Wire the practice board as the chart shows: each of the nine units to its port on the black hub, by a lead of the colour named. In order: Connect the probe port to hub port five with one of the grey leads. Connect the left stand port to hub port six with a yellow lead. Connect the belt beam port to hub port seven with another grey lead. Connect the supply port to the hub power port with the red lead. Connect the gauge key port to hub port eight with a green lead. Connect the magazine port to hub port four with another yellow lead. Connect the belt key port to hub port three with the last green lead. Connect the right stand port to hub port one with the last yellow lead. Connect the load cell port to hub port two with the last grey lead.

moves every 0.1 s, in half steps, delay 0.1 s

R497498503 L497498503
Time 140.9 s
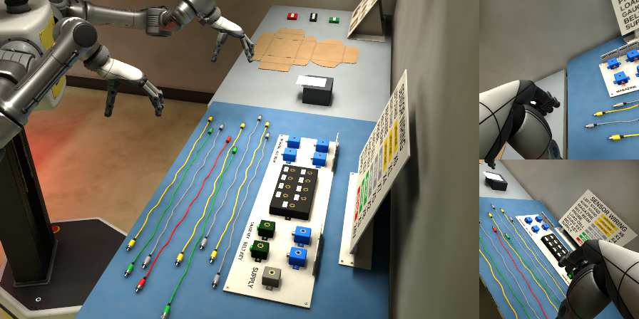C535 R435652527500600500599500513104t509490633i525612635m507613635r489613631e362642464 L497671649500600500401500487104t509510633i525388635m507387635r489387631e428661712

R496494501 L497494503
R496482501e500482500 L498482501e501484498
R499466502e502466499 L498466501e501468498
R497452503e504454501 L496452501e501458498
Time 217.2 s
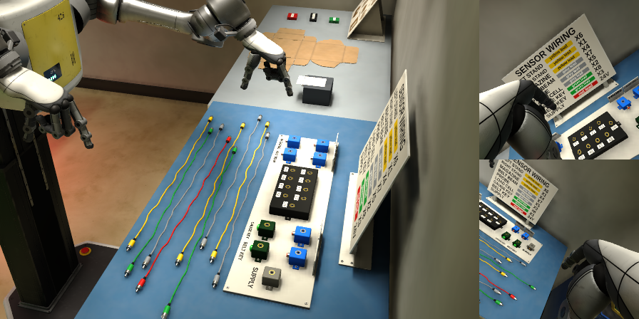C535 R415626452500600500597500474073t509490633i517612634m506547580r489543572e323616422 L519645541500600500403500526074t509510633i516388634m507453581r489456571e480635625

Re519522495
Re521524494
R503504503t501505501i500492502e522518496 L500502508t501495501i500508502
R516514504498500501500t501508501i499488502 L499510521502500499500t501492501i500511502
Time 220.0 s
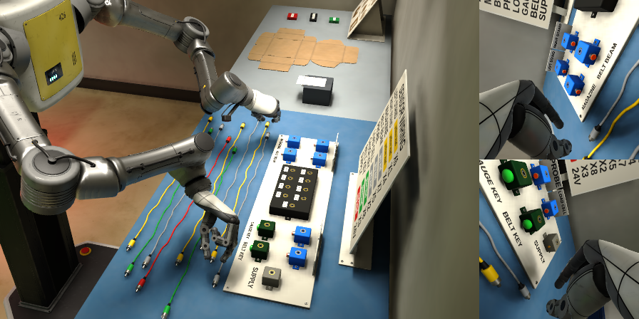C535 R488711457483575436597501476010t515531634i516569635m507547580r489543571e411641440 L527711614516575564403500525010t516468634i517431635m507453580r489456572e460658669

hold
L498498501
hold
hold
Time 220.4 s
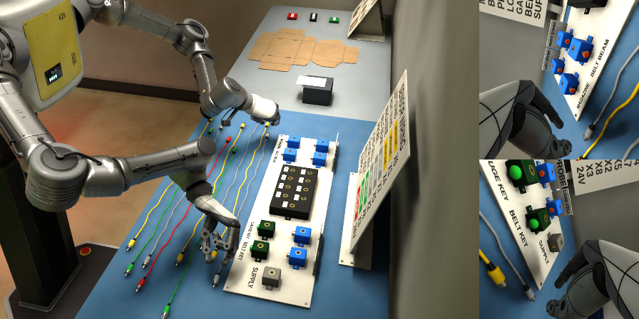C535 R488714458484574435597500476010t515531634i517569635m507547580r489543571e412640441 L527714614517574565403500525010t515468634i517431635m507453580r489456572e460659668

hold
R498496501 L498496501
R496496501
hold
hold
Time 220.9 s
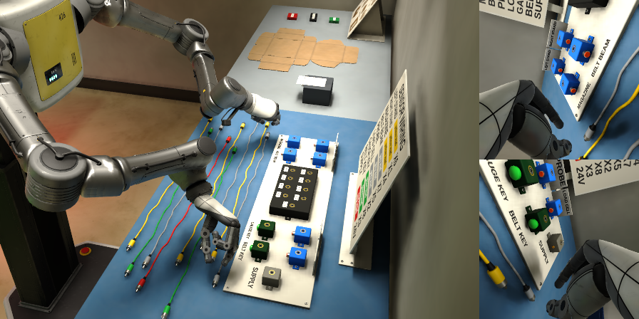C535 R488713458484574435597500476010t515531634i517569635m507547580r489543571e412640441 L527713614517574565403500525010t515468634i517431635m507453580r489456572e460659668

hold
R499512502490500503500t500502500i500499500e519500516 L495512497510500497500t500499500i500502500
R497524503481500505500t501507499i501494499m500500499r500501499e538498531 L493524496519500495500t500494499i500503499m500500499r500500499
R499530504475500507500t500502500i500499500m500501500r500501500e549498543 L495530497525500493500t500499500i500501500m499500500r500500499
R499530504472500505500m500501500e551502548 L497530497527500493500m499500500r500501500
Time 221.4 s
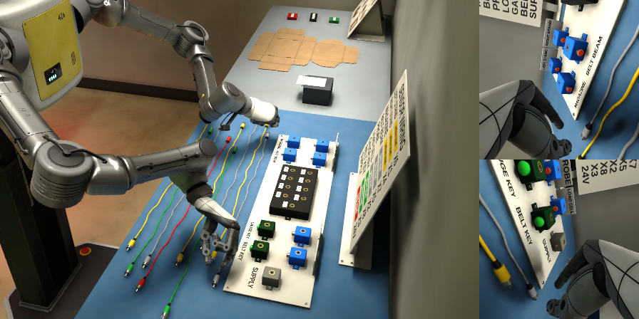C535 R487716458482569430597500476007t516533634i517568635m507547580r489543571e416640444 L527716614518569570403500525008t516467634i517432635m507453580r489456571e460661665

R497530505471500506500r500500501e548510553 L497530497529500492500m500500501r500500501
R497528505473500507500e544512554 L495530497527500493500t500501500
R499526504483500505500m500499500e533512545 L495528497515500496500
R499524502e516512527 L496524499506500498500
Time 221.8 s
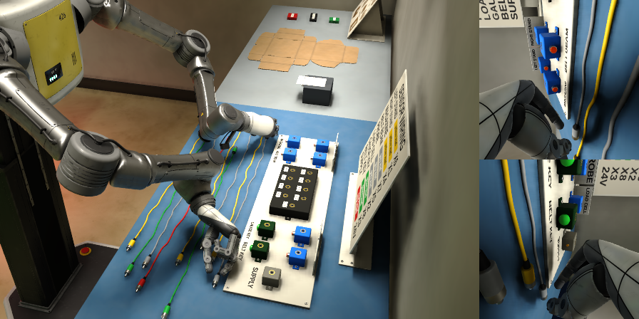C535 R488722458479552417597500476008t516534634i517568635m507548580r489544571e426641454 L527722614521552583403500525008t516467634i517432635m507453581r489457572e461666656

R498516501e508508514 L494516502
R496510501e509500512 L492508502
R498504501e509496510 L494504500
R499504498e509496510 L494504502
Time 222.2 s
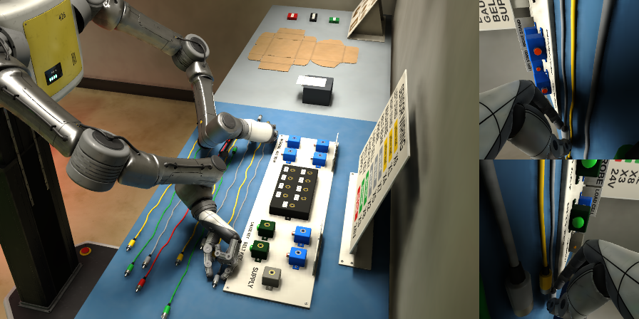C535 R488726458479550416597500476007t516534634i517567635m507547580r489544571e428642458 L526726614521550584403500525008t516467634i517432635m507453581r489457572e461668654

R498504501e509494510 L496504501
R498506501e509496510
Ri500503501e504500505 L499500498
hold
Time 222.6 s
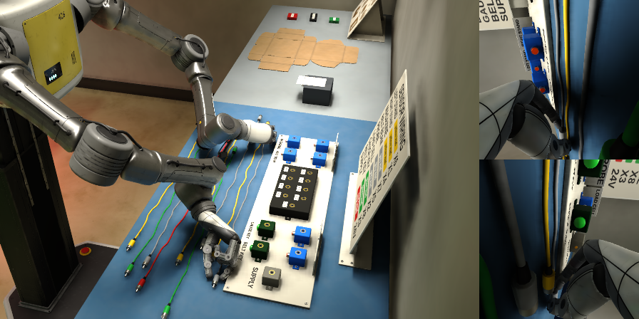C535 R488727458479550416597499476006t516534634i517565635m507547580r489544571e430640460 L525727614521550584403500525008t516467634i517432635m507453581r489457572e460668654

Ri499504501
Ri499504501 Li500501500
Rt501502500i500501501 Lt500498500
R498502499t501506500i500497501e506496507 Lt501495500i500504500
